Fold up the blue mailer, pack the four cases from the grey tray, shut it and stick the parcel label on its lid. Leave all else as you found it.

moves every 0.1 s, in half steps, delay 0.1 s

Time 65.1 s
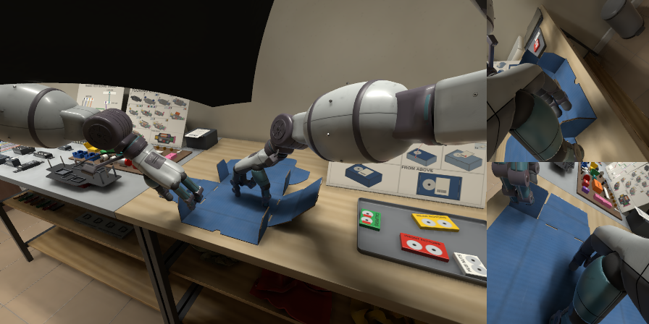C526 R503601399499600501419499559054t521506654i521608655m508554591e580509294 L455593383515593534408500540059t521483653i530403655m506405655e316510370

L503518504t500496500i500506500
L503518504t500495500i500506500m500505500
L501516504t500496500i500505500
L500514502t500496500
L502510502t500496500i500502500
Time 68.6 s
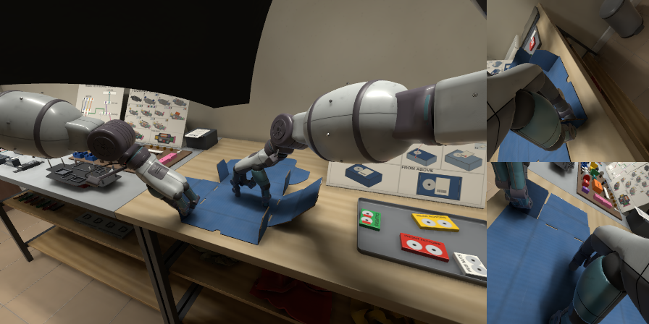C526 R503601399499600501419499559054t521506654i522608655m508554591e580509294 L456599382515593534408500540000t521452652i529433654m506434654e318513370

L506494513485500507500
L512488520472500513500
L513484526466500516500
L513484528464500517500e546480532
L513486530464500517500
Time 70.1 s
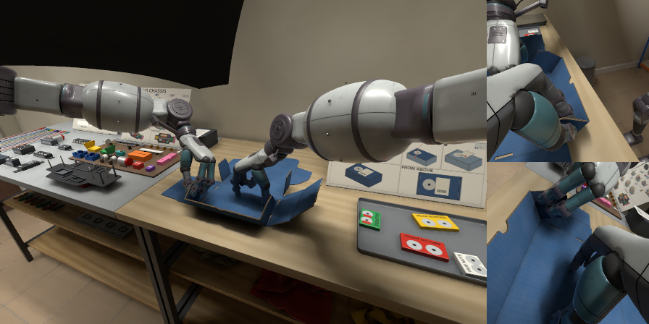C526 R504601399500600501420499559054t521507654i520609655m508554591e580509295 L462593396479584451408500540000t522452652i530434654m506433654e358516387

L516516534472500513500
L516518534481500509500
L513520530491500506500
L508516521
hold
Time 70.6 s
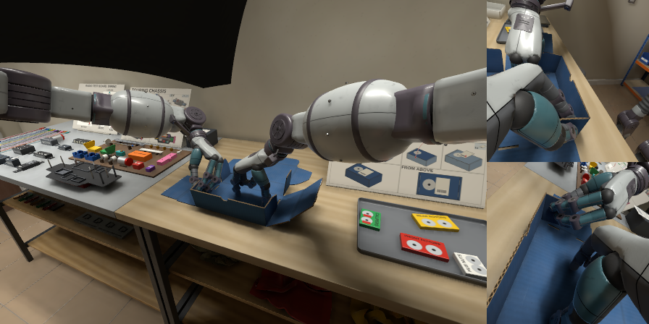C526 R504601399500600501420499559054t521507654i520609655m508554591e580509295 L465595402474574438408501540000t524452652i530434654m506433654e373520387

L501510506
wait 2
Lt500486495i499510496m500506497
Lt500496499i500503499m500502499
Lt500501500i500499500m500499500
hold
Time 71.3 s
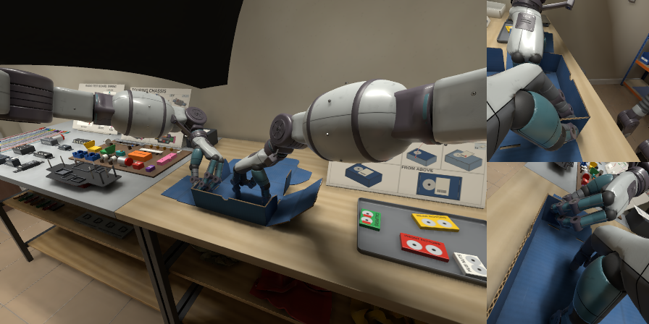C526 R503601399500600501420499560054t521507654i520609655m508554591e580509295 L465595402473574439408500540000t524453653i530433655m506433655e373520388

Lt499500500i500499500m500499500
Lt499500500m500499500
Lt499503500i500497500m500496500
Lt499508500i500491500m500491500
Lt498511500i500488500m500489500
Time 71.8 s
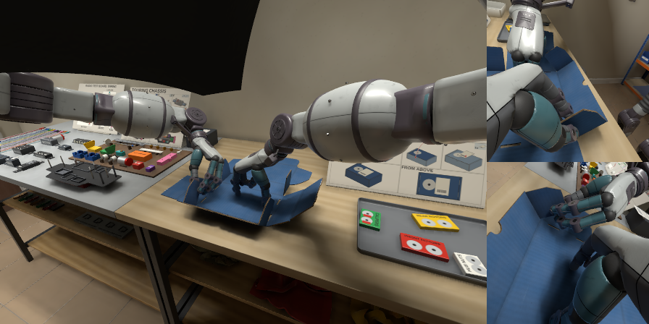C526 R504601399500600501420499559054t521507654i520609655m508554591e580509295 L465595402473575439408500540005t523456653i530431655m506430655e373520387

hold
Lt499503500
hold
L503502508502500500500t499500500i500499500m499498500
L509492525509500496500t500503500i500497500m499497500e501482506
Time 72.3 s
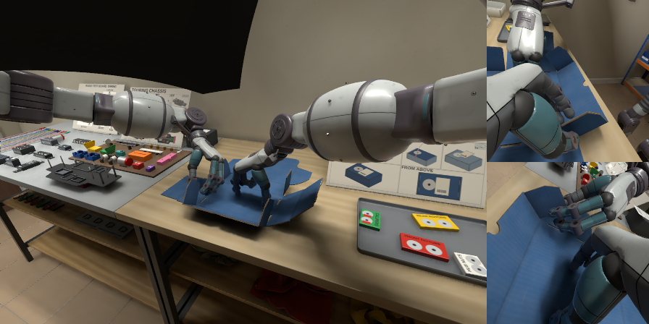C526 R504601399500600501420499559054t521507654i520609655m508554591e580509295 L465595402473575439408500540024t522465653i530420655m506420655e373520387

L514484544517500493500t500502500i500498500m500498500e502474510
L518482558521500490500t500504500i500496500m500496500e508474509
L524492565521500490500t500501500i500498500m500498500e519482507
L534500579519500493500t500502500i500498500m500498500e550490505
L542512590515500493500e582500504
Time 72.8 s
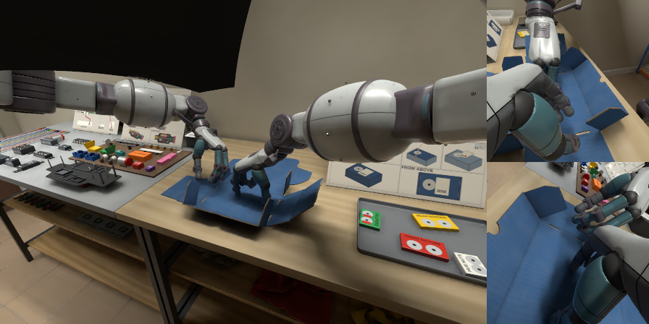C526 R504601399500600501420499559054t521507654i520609655m508554591e580509295 L469592416479585452408500540032t521468653i530416655m506415655e375515389

L547520595513500494500e609504499
L547522595513500496500e625502492
L540518578511500496500e625500486
L531516558510500498500e610500480
L516510532e565498486
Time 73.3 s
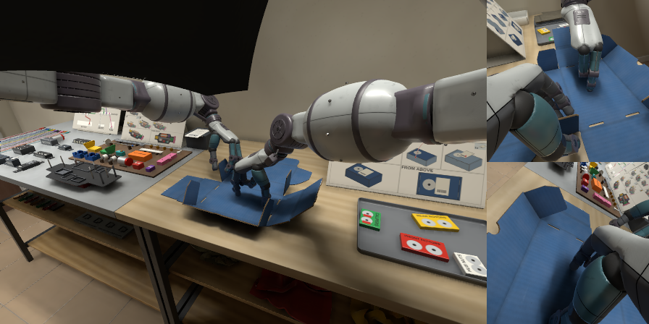C526 R504601400500600501420499559054t522507654i520609655m508554591e580509295 L480596439484591461408501539033t521469653i530415655m506415655e409516387

R501534494 Le522500496
hold
L501504504
L503504506t500498500i500503500m500502500
L505508507500502500500t501497500m500501500
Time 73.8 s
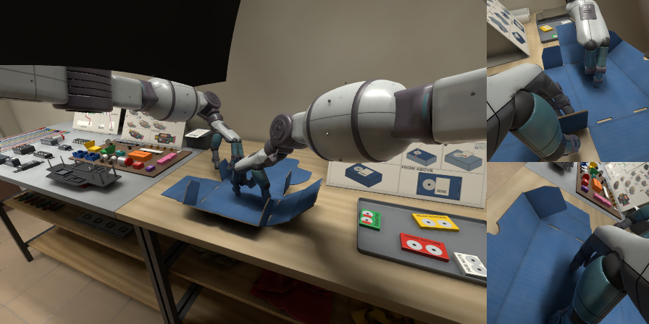C526 R503601400500600501420499559054t521507654i520609655m508554591e580509295 L481596440484591463408500540033t521469653i530415655m506415655e412516386

L508512509t501490498i500506498m500503499
L512516508t500498500i500503500m500503500e577504476
L509512505500502500500t500499500i500501500m500501500e588504470
Lt500494499i500505499m500502499e559502477
L502504502500502502500t500500501i500501500m500502500
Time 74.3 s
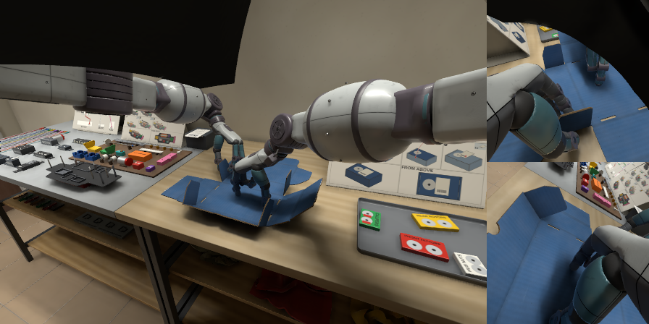C526 R503601400500600501420499559054t521507654i520609655m508554591e580509295 L482598441484592463409501541024t522464653i530420654m506418654e426516381

Lt500501500m500501500e504500499
Lt500494498i500504499m500503499
Lt500500501i500500501m500501500
Lt500500501i500499500
L503504504t501493499i500504499m500502500e487500506
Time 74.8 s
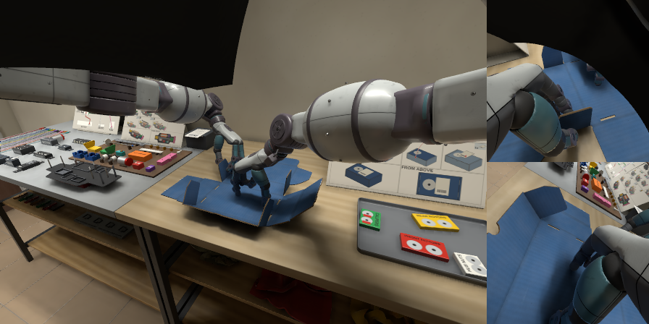C526 R503601400500600501420499559054t521507654i520609655m508554591e580509295 L482598441483592464409500541018t522461653i530423654m506421654e429516380

L503508508504500499500t500501500i499500500m500502500e437500525
L503508506508500497500i500499501e395500537
L503504504509500494500m500500501e402498532
L504504501509500494500
hold
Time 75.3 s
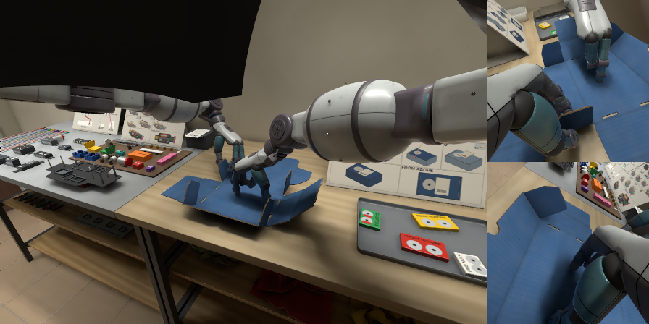C526 R503601400500600501420499559055t521506654i520608655m508554591e580509295 L483599442485594470409499542018t521461653i530423655m506422655e410516387

hold
L503504504500500498500
Lt500497500i500503500m500503500
Lt500495500i500505500m500505500
Li500506500m500506500
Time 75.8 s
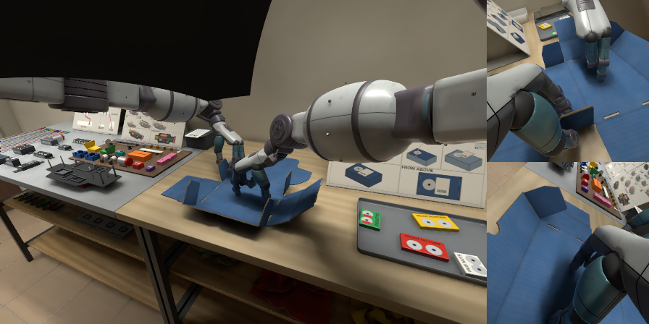C526 R503601400500600501420499559054t521507654i520609655m508554591e580509295 L483599442486595470409500542013t522459653i530425655m506425655e408516387

Lt500496500i500506500m500506500
Lt500496500i500506500m500506500
Lt500496500i500506500m500506500
Lt500496500i500505499m500505499
Lt500498499i500503499m500502499
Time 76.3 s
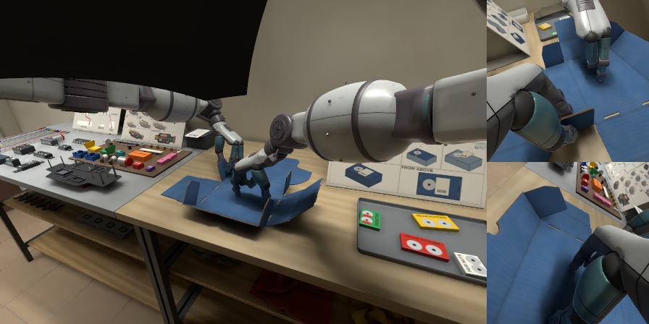C526 R503601400500600501420499559054t521507654i520609655m508554591e580509295 L483599442486595470409500542001t522455654i530434655m506432655e408516387

Lt501489496i499507497m500504497
Lt502480492i499511495m501506496
Lt502478491i499514494m501508496
hold
L501504504t502480492
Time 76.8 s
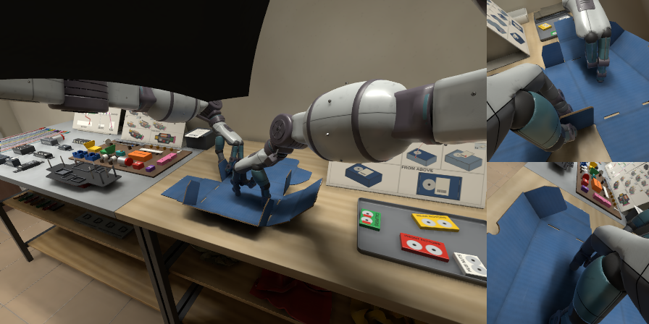C526 R503601400500600501420499559054t521507654i520609655m508554591e580509295 L483599442486595470409500542000t522452652i530434654m506433654e408516387

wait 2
L500500500509500496500
L499494494521500492500
L492490489526500487500
L493488485528500485500
L493488485532500484500
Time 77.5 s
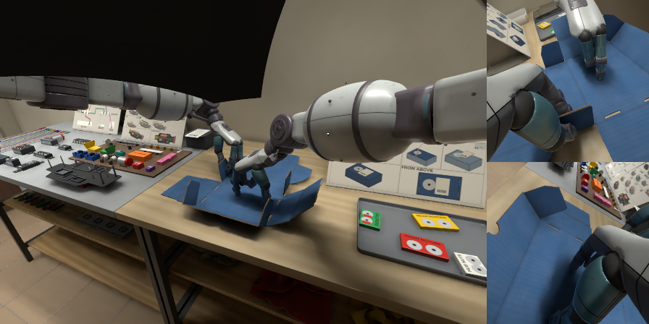C526 R503601400500600501420499559054t521507654i520609655m508554591e580509295 L483597440492599485409499542000t521452652i529434654m506433655e386513390

L493490483534500484500e392482499
L491490481533500482500e400482496
L490490479531500482500e407486492
L490492479531500482500e415490489
L490496479534500484500
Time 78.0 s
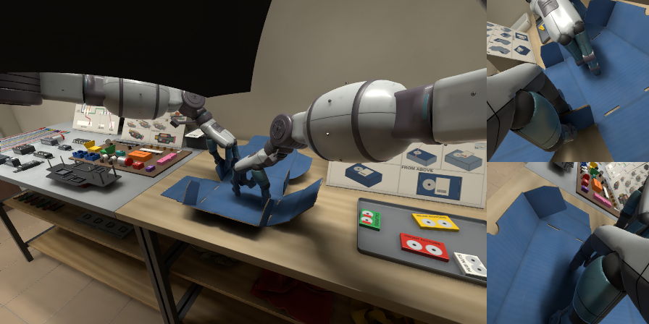C526 R503601400499600501419499559054t521507654i521609655m508554591e580509295 L481595437505599512409499542000t521452652i529434654m506433654e365510390

L490496477534500484500
L490498477534502484500
L488502476534502484500
L487504474532500484500
L487506470528500485500e450496482
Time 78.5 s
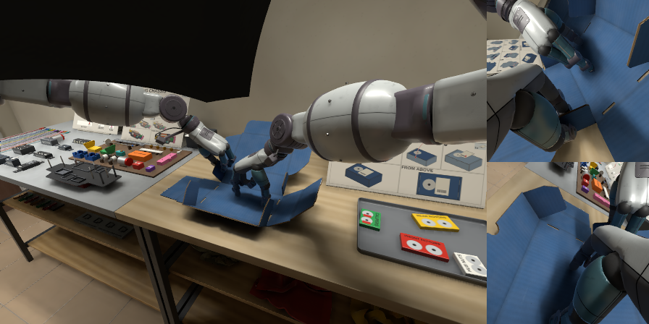C526 R503601399499600501419499559054t521507654i521609655m508554591e580509295 L479593432520588544409499542000t521452652i529434654m506433654e345508385

L487508470520500488500
L486510468513502494500
L486514468
L489518472498500500500
L491522481489500506500
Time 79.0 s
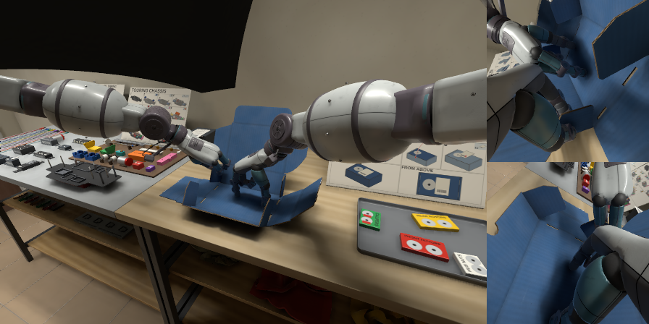C526 R503601399499600501419499559054t521507654i521609655m508554591e580509295 L476593425526579556409500542000t520452652i529434654m506434654e337510381

L496526489479500510500t505480493i500515494
L500530498470500515500
L501536504465500518500e545488523
L504538509463500519500t507479492i499514494e550500519
L504540511464500517500e549514516
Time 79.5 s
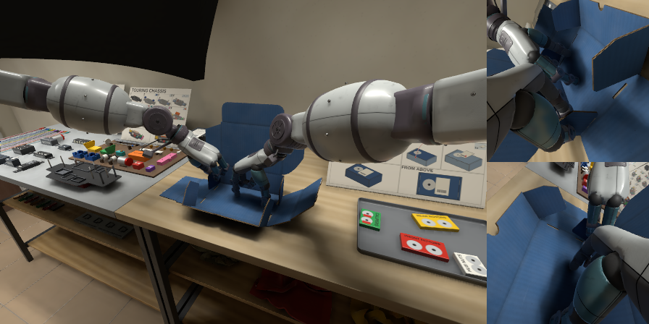C526 R503601399500600501419499559054t520507654i520609655m508554591e580509295 L475597422518591538409500542000t520453652i531436654m506434653e344506385

L506540511468500516500t504479492
L504544511470500515500
L504544511474500513500
L504546509477500510500
L503546508481502509500
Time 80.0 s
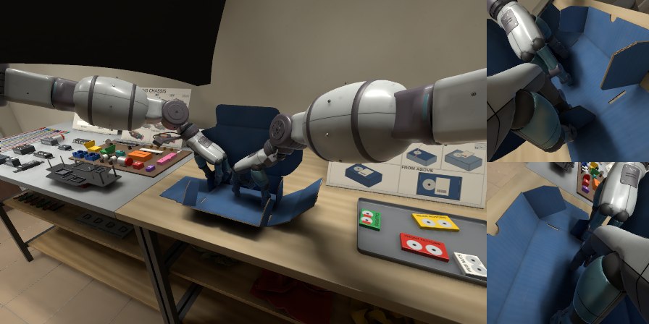C526 R503601399500600501419499559054t520507654i520609655m508554591e580509295 L475601423508598516409501542000t520453652i531436654m506435653e352509387

L503544508483502509500
L503544506489500508500
hold
hold
R504510499t502501500i502499500e506500491 L501534504
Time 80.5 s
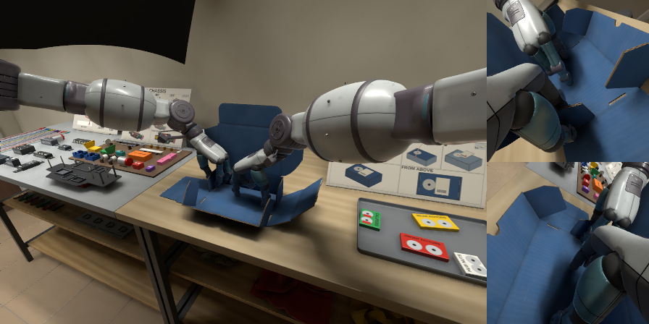C526 R503601399500600501419499559054t520507653i520609655m508554591e580509295 L475603423505600506409502542000t520453652i530437654m507435653e357512387

R506482499t502508500i502492500m500500499e512486490 L501528504
R506444501t502515499i502483500m500500496e516468485
R508410501t502522498i502478499e521452480
R523410482501510504500t500496500i499505500m500500504e531448460
R537436457501518504500t500494500i499507500e541456434
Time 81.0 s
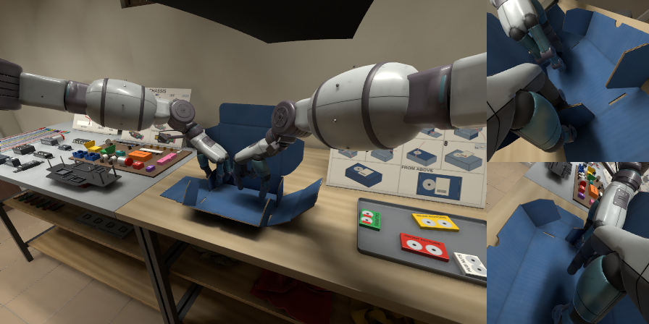C526 R505587398499600502420498560027t522525652i523591654m508554587e585500290 L475603424505600506409502542000t520453652i531437654m507435653e357512388

R555448442503524504500t499488501i499511500e547460410
R561454434503526506500t500499500i500500499e547464398
R563466434501526506500t500497500i500503500
R559472441501526506500t500498500
R552480452499530508500
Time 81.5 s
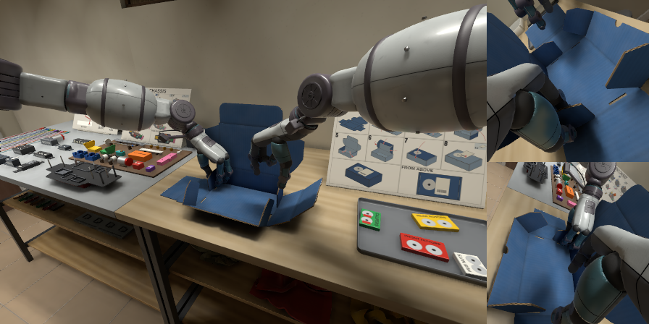C526 R519573381496600506435493576045t522514653i521603654m508554593e597491264 L475603424505600506409502542000t520453652i531437654m507435653e357512388

R548490461500532510500
R547498465500534512500
R549500465500534512500
R549502465502534512500e509498423
R549502465502536512500
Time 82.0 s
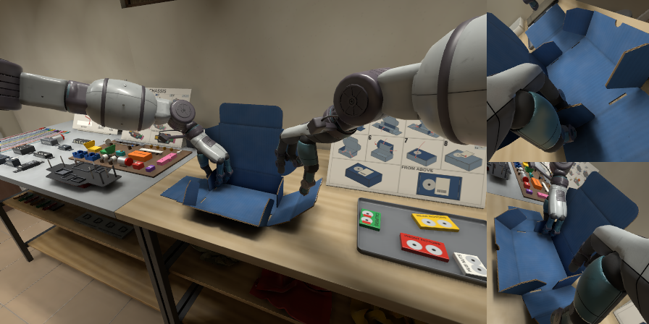C526 R532569370489599510462487592047t521512653i521604655m508554593e601491242 L475603424505600506409502542000t520453652i531437654m507435653e357512388

R549502465502536512500
R549502465500534512500
R545504466500532510500
R540502473501528508500
R526504485501518506500
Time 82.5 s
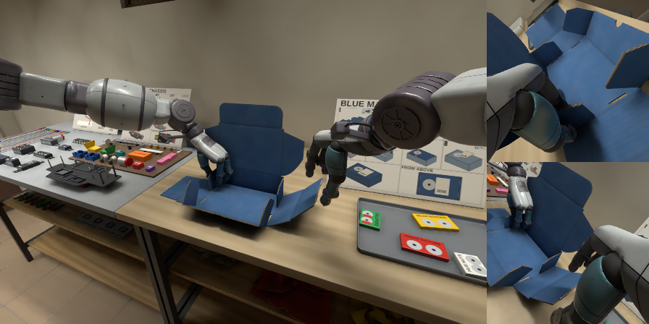C526 R544568361483597516494482598047t521512653i521604655m508554593e601491224 L475603424505600506409502542000t520453652i531437654m507435653e357512388

hold
R501506504
hold
hold
hold
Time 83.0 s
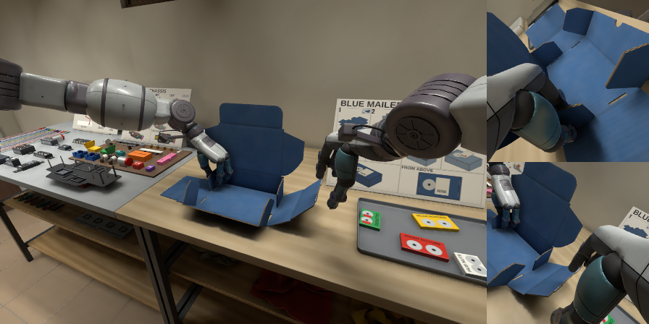C526 R546568359482597518499482598047t521512653i521604655m508554593e600491222 L475603424505600506409502542000t520453652i531437654m507435653e357512388

hold
R502506502
hold
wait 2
R513520494t500502500i500498500 Lt504475490i498514493m500507497
R523540482498500500500t500506500i500495500m500500498 L500530500t504474490i498515493
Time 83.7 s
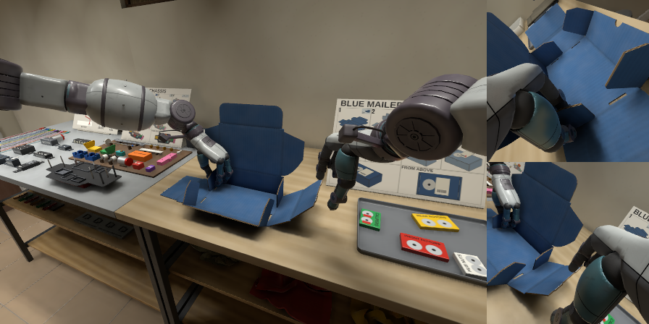C526 R547569358482597518499482598047t521512653i521604655m508554593e600492221 L475603424505600506409502542000t520453652i530437654m507435653e357512388

R525558479497498505500t500501500i500499500m500500499
R518564487498498511500m500500501 L500530500
R508568499499498516500m500500501e500510512
R495562509499498518500e501512526
R475526521e501510528
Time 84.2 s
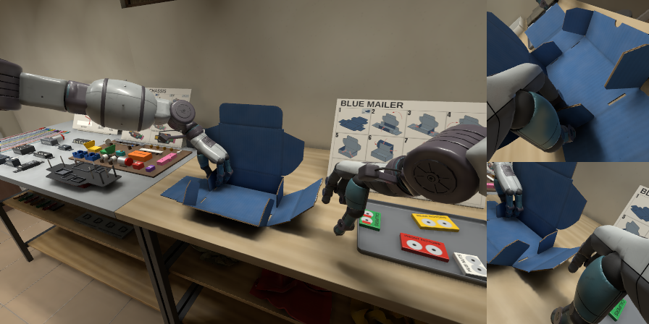C526 R549585355472595516499483599045t521514653i521603655m508554593e600494222 L475603423504600506409501542000t519453652i528436653m506435653e357512388

R456492526
R446470530500500500500
R444474526t500498500i500501500
R455484522506502501500i500502500
R466496516512504500500
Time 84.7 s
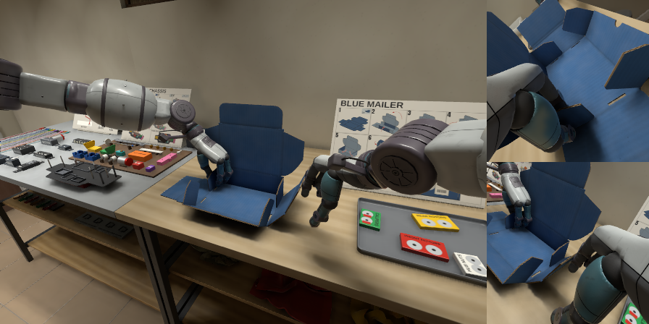C526 R536580361470594518500481598046t521512653i521603655m508554593e600497228 L475603423504600506409501542000t519453652i528436653m506435653e357511388

R477512508518508501500t500497500i500505500e494534487
R482518503523510502500e492542477
R486522500525510502500t500497500i500504500e488550470
R486524499523508502500t500496500i501505500e486554468
R486520500523508502500t500498500i501503500e482556469
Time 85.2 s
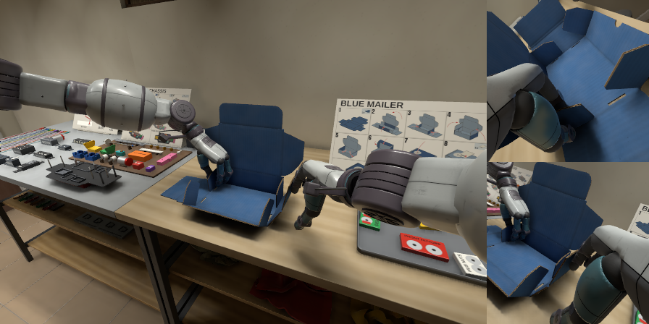C526 R531583362471588538508463593053t521509653i521610655m508554593e598509222 L475603423504600506409501542000t519453652i528436653m506435653e357512388

R486524500525510502500t500495500i501505500e481560471
R486526500525510502500i500504500e477564472
R484526501525512502500t500496500i500504500e473570474
R482524503526516499500t500496500i500505500e468576477
R476524504524522498500t500496500i500505500
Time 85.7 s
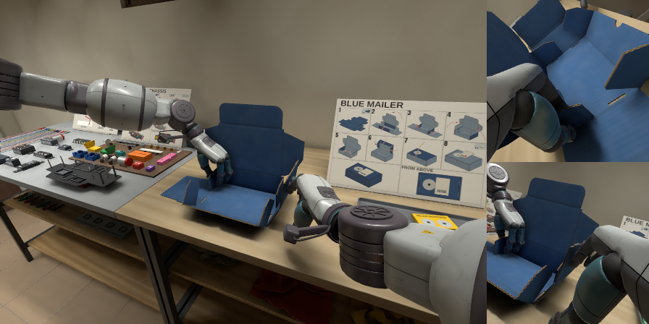C526 R527587362476577559518444581062t521503653i521617655m508554593e591525215 L475603423504600506409501542000t519453652i528436653m506435653e357512388

R475518509520530496500t500495500i501505500
R473514511517534495500t500496500i501504500
R472514511515534495500t500496500i501504499
R472514513513536496500t500496500i500503499
R474510515505538495500
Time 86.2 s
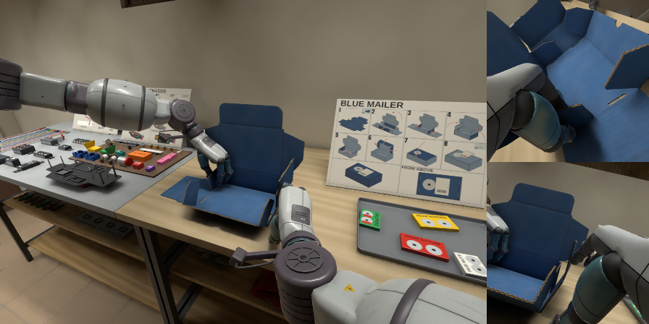C526 R522590363495567574535432565072t521496653i522623654m508554593e583542216 L475603423504600506409501542000t519453652i528436653m506435653e357512388

R476508514499538494500i500502500e446580540
R476504514495538495500e443576547
R477506516493538495500t500499500e436578550
R478504516493538495500i501498501e428578551
R482504515493530495500t500502500i500494501e437562546
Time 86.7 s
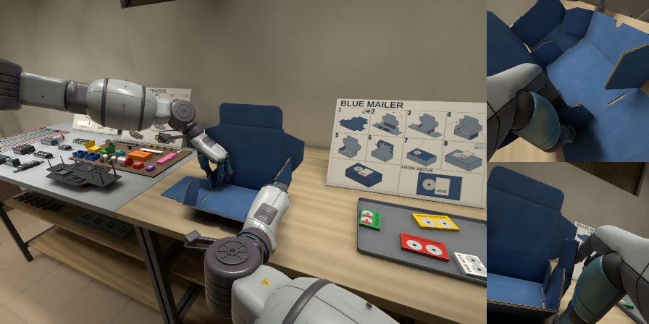C526 R516590366524568570555431548076t521493653i521626654m508554593e564567228 L475603423504600506409501542000t519453652i528436653m506435653e357512388

R490502512492518499500t500506501i500491502m500500499e465534531
R497498509492508501500t500514502i500485503m500499496
R501496508492504503500t500523502i501477503
R502496510494502503500t501519501m500500496
R502494510494502503500i501488500m500500496
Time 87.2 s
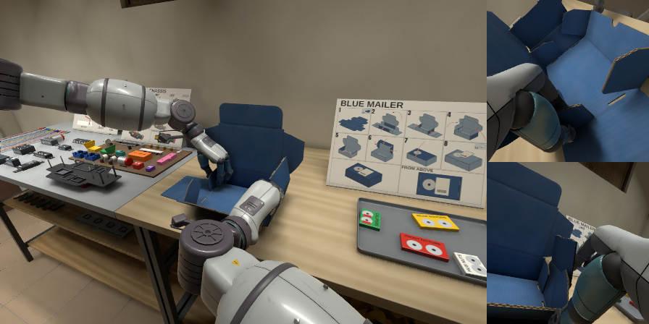C526 R515589367529571564560434546049t521510655i521604658m508554589e559571232 L475603423504600506409501542000t519453652i528436653m506435653e357512388

R501494508494502503500t501509499i501493499m500500496
R499494508494502503500t501510499i501493499m500500496
R499494508494502503500t502523495i503475493m501500496
R500492510t502524495i502479494m501500496
R501494508498496502500t502517496i501488496m500500498
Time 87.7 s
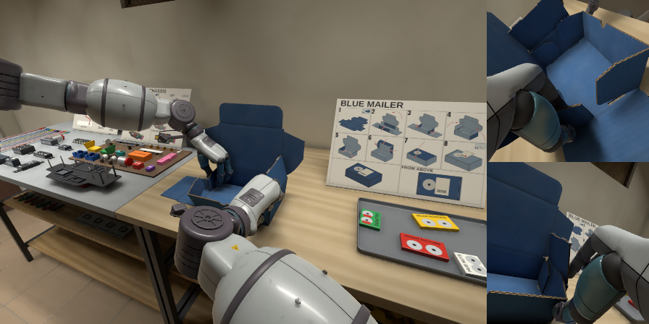C526 R515587368528575560562438548016t522530652i524579652m509554582e559572235 L476603424504600506409502542000t519453652i528436653m506435653e357512388

R499498508500488500500t501498500i499509501m500500504
R499500508502482500500t500493502i498512503m500500508
R499500506504480499500t500487502i498516503m500499509
R499502506504480499500t501494501i499507501m499501507e536466483
R499502508504478499500t501493500i499507500
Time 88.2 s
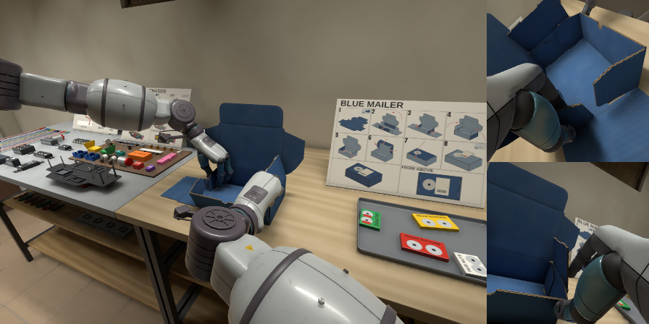C526 R514586369520573565554436555031t521522653i521594655m509553591e565566232 L476603424504600506409502541000t519453652i528436653m506435653e357512388

R500502510504478499500t501500500i500501500
R502502510506476499500t502498500i500503500
R504502509508474499500t502502500i500499500
R504502509508474499500i500499500
R502502510506474499500t501511499i501491499m500500499
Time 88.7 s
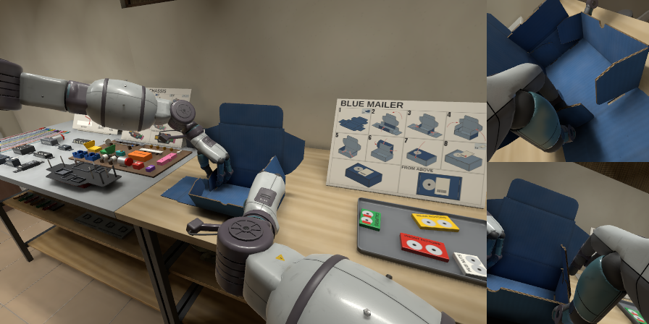C526 R514585370508569572542432561037t521518653i521597655m508555593e572559227 L476603424504600506409502541000t519453652i528436653m506435653e357512388

R500502510506472497500t501521497i502481497m500499496
R500502512508472497500t502530494i504473494e526466487
R502504510508474499500i504477494m500500496e523468490
R503504508506478499500t501516497i502485497m501500496e517476491
R501504508t500503500i500497500m501500496e507488495
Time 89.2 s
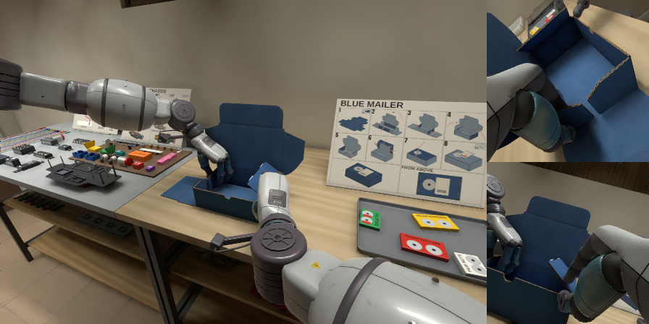C526 R513584372493564576525427564002t523542650i525574651m508554588e578550223 L476603424504600506409502541000t519453652i528436653m506435653e357512388

Rt499497501i499504502m500500496e502498500
Rt499492502i498509503m500500496
Rt499490502i498511503m500501497
Rt499496501i499504501
Rt499502501i500497500
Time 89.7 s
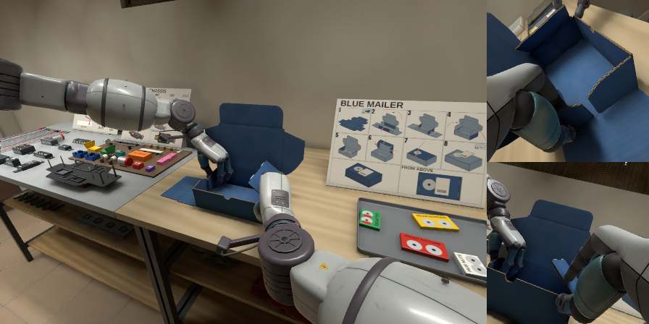C526 R513584372490564576523427564015t522533652i523583654m509555582e580548223 L476603424504600506409502541000t519453652i528436653m506435653e357512388

Rt499503500i500497500m500500501
R501506508496494499500t499501500i500498500m500500503
R502506510487484494500i500499500m500500504
R500506514480476491500m500500505
R500506514478472490500t499499501i500499500m500500504
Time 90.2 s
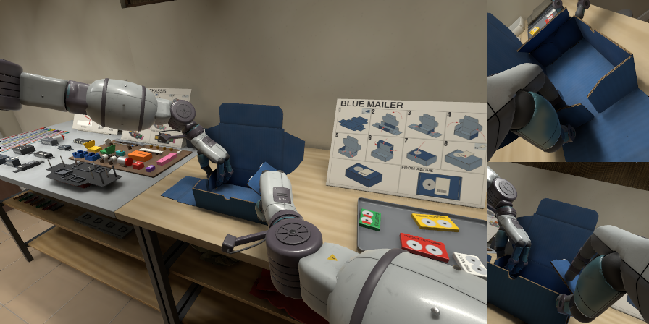C526 R512584372485570570513431571014t522534653i523583655m509555586e583543225 L476603424504600506409502541000t519453652i528436653m506435653e357512388

R500506514478470490500m500500503
R500506514478470488500m500500503
R499506514476472488500t500501500i500499500m500500501e535432549
R500506512476476488500i500499500m500500499e530434552
R498506513476480488500t500500499i500501500m500500498e527432558
